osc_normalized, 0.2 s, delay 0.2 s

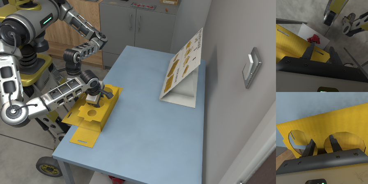R 387 -160 823, 6 34 -94, -8 -94 -34, 48. L 249 -116 829, -2 -6 -100, -20 98 -6, 51. Base. Camera 637 -871 1537, -7 76 -65, 99 14 6

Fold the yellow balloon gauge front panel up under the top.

[0.000, 0.000, 0.000, 0.000, 0.000, 0.000, 0.09, -0.011, -0.017, -0.002, 0.019, 0.005, -0.043, 0.08, 0.000, 0.000, 0.000]
